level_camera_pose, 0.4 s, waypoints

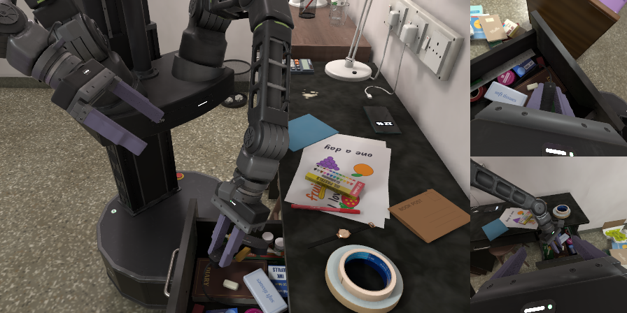R -154 331 511, 78 62 -11, -6 -11 -99, 110. L -31 597 447, -34 90 -28, -65 0 76, 26. Camera 676, 0 61 79, 100 0 0
R461583378578562489494489401110 L492649362466590472435500576026

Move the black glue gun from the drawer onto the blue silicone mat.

L491630344468584457421502562000
